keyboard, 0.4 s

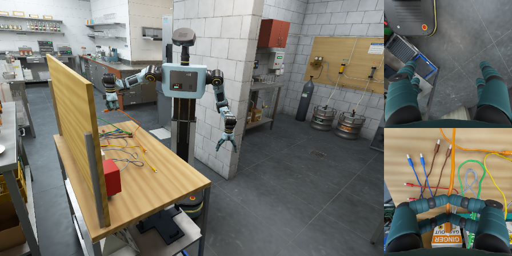R -507 471 1331, 1 100 0, 61 0 -79, 0, tips 19 -6 109, 19 7 109, -19 7 108, -19 -7 108. L 285 705 1315, 0 100 0, 100 0 -6, 112, tips 19 66 131, 19 -66 131, -19 -66 131, -19 66 131. Base. Camera 1540, 2 39 92, 100 -5 0

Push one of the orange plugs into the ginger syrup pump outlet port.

R> a14 r1 s1
